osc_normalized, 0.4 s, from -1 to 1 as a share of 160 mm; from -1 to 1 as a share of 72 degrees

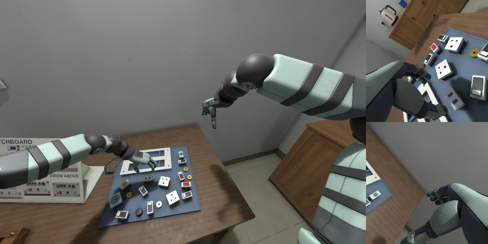R 511 -233 1127, 0 0 -100, 100 0 0, 81, tips 13 -10 103, 18 89 104, 3 90 105, -11 90 102. L 505 62 897, 1 0 -100, 11 99 0, 55, tips 13 -5 105, 20 -73 105, 5 -73 105, -9 -34 56. Base. Camera 139 -23 1413, 78 -21 -59, -26 -97 0

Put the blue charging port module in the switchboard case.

[0.002, 0.001, -0.001, 0.000, 0.000, 0.000, -1.00, 0.000, 0.000, 0.000, 0.000, 0.000, 0.000, 0.000, 0.000, 0.000, 0.000, 0.000, 0.000, 0.007, 0.012, -0.315, 0.000, 0.001, -0.015, -0.35, 0.000, 0.000, 0.000, 0.000, 0.000, 0.000, 0.000, 0.000, 0.000, 0.000, 0.000, 0.000, 0.000, 0.000, 0.000]
